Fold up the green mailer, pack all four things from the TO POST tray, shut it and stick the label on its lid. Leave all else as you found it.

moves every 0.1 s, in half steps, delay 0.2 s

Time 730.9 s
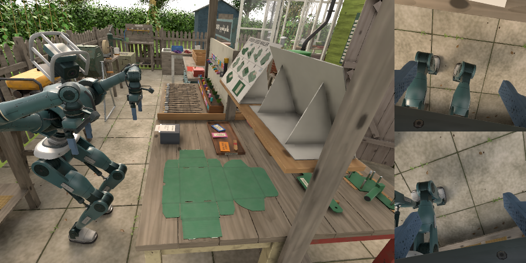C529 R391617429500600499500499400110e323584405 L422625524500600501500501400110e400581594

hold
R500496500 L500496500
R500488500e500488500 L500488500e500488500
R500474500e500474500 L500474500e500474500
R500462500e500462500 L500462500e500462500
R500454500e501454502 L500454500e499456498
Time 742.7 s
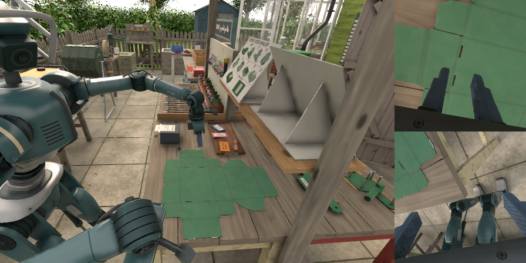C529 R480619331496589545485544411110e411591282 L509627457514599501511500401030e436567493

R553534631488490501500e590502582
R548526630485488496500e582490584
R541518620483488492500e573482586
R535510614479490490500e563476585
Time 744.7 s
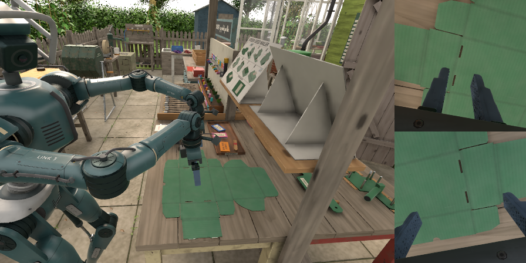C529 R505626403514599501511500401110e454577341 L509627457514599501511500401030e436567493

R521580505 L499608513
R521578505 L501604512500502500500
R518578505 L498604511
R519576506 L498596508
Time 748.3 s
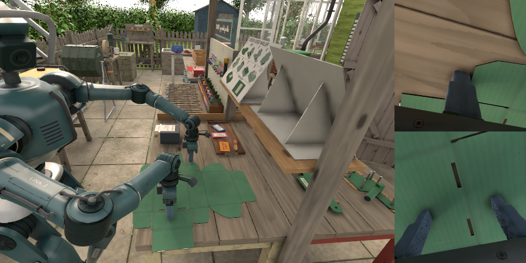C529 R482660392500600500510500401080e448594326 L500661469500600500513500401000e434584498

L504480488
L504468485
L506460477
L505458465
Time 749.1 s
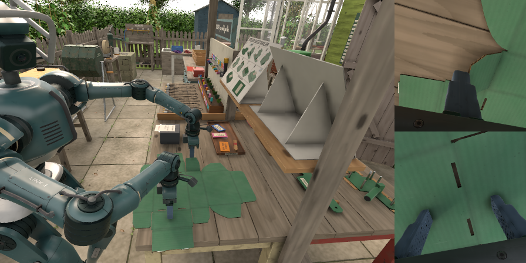C529 R482660392500600500510500400080e448594326 L501649462500600502514501401000e436579496

L512516429480500499500
L511534434479500497500e506524474
L509560450484500499500e504532473
L507568464494500499500
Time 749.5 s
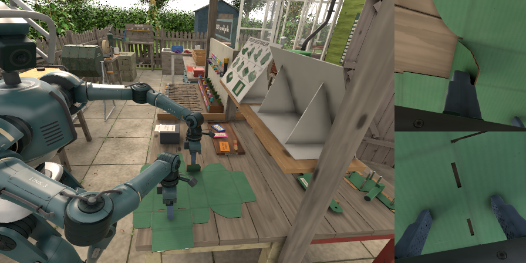C529 R482660392500600500510500400080e448594326 L503650445501600490513490401000e439580488

L496518481511500502500
L487452492521500503500
L466434504521500503500
L442458515514500503500
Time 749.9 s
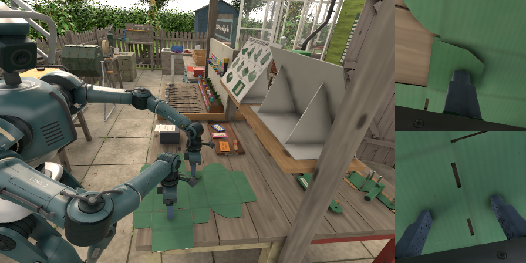C529 R482660392500600500510500400080e448594326 L503656438501600491513491401000e440585482

L423484526
L413500533
L413512540501500502500
L417520545
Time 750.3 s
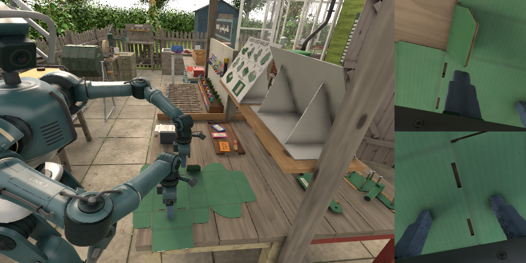C529 R482660392500600500510500400080e448594326 L489647442501600500513500401000e438575490

L417524549
L419524551
L420524553
L419524551e448500562
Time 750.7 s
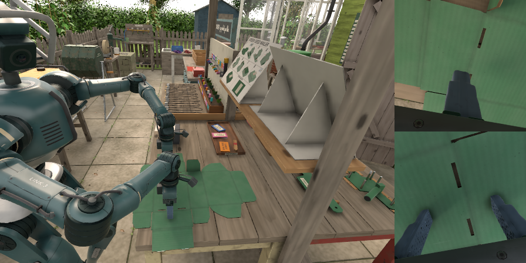C529 R482660392500600500510500400080e448594326 L468652452501600500513500401000e427574510

L419526551e444500560
L426522548e445502555
L453516530e463502535
L485506510
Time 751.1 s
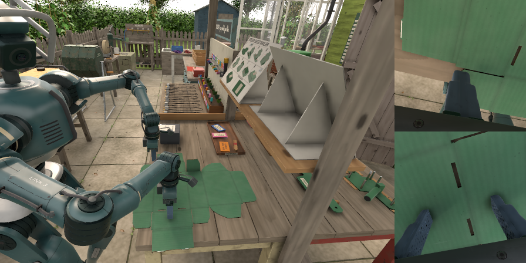C529 R482660392500600500510500400080e448593326 L453656461501600500513500401000e419574520

hold
hold
hold
hold
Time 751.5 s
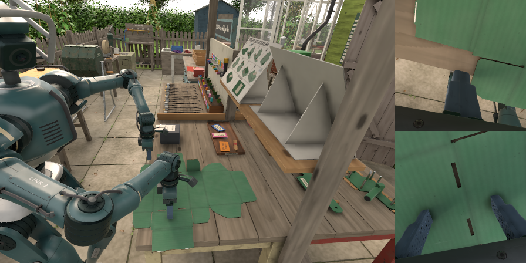C529 R482660392500600500510500400080e448593326 L448657464500600500513500401000e414574524

L506504501
L507506503
hold
hold
hold
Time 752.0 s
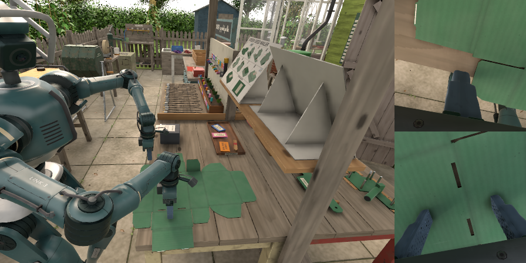C529 R482660392500600500510500400080e448593326 L449657464500600500513500401000e414574524

L502520496
L502538492
L503532483
L505512479
L505500479
